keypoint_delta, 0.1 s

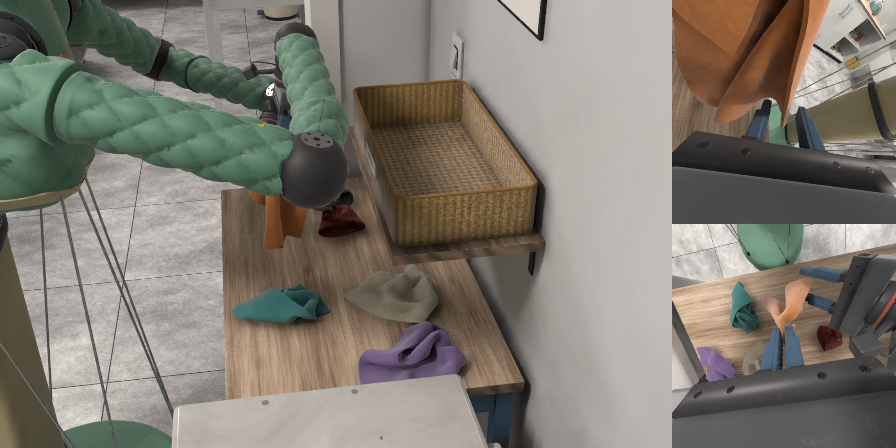R -142 759 1615, -21 98 -4, -19 0 98, 6. L -215 870 1655, -31 55 -78, -91 -41 7, 35. Base. Camera 1871, -2 52 86, 100 3 0

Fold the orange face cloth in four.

R500500500501500496499500505 L500500500499501501499501501 B500500500
